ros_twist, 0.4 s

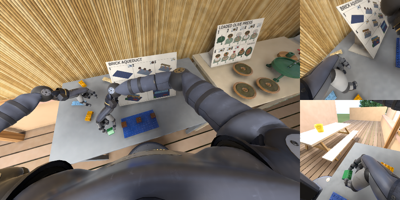R 282 189 831, -57 -15 -81, -25 97 0, 15, tips 15 26 124, 15 67 125, 7 45 62, -10 43 56, -22 41 51. L 482 308 830, -17 -28 -95, -86 52 0, 28, tips 15 -17 124, 15 -77 125, 6 -43 74, -9 -40 66, -21 -39 60. Base. Head -8 60. Camera 123 -12 1385, 49 -7 -87, -14 -99 0

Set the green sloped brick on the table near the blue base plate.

right_twist: {linear: {x: 0.000, y: 0.000, z: 0.000}, angular: {x: 0.00, y: 0.00, z: 0.00}}
right_gripper: {position: 0.000}
right_thumb: {thumb_x: 0.000, thumb_y: 0.000, thumb_z: 0.000}
right_index: {index_x: 0.000, index_y: 0.000, index_z: 0.000}
right_middle: {middle_x: 0.000, middle_y: 0.000, middle_z: 0.000}
right_ring: {ring_x: 0.000, ring_y: 0.000, ring_z: 0.000}
right_little: {little_x: 0.000, little_y: 0.000, little_z: 0.000}
left_twist: {linear: {x: 0.000, y: 0.000, z: 0.000}, angular: {x: 0.00, y: 0.00, z: 0.00}}
left_gripper: {position: 0.028}
left_thumb: {thumb_x: 0.000, thumb_y: 0.000, thumb_z: 0.000}
left_index: {index_x: 0.000, index_y: 0.000, index_z: 0.000}
left_middle: {middle_x: 0.000, middle_y: 0.000, middle_z: 0.000}
left_ring: {ring_x: 0.000, ring_y: 0.000, ring_z: 0.000}
left_little: {little_x: 0.000, little_y: 0.000, little_z: 0.000}
cmd_vel: {linear: {x: -0.003, y: 0.000}, angular: {z: 0.004}}
head: {pan: 0.00, tilt: 0.00}
